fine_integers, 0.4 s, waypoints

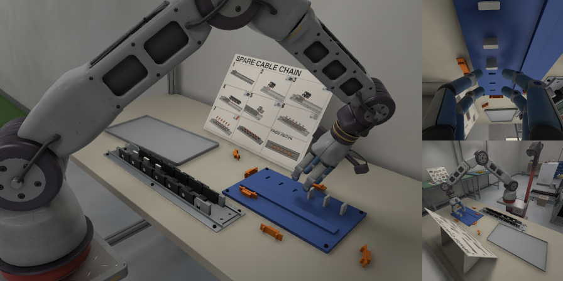R 854 -221 901, -1 42 -91, -100 -1 1, 32, tips 18 -24 147, 18 24 147, -18 24 146, -18 -24 147. Base. Camera 154 -574 1341, 64 64 -42, 71 -70 3
85436,-22147,90113,-19871,19774,4475,3224,1836,-2414,14667,1842,2410,14658,-1842,2394,14628,-1842,-2373,14652,0,0,0

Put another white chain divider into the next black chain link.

85497,-22085,88837,-19895,19761,4418,3218,1836,-2360,14660,1842,2421,14653,-1842,2352,14622,-1842,-2306,14640,2,15,0
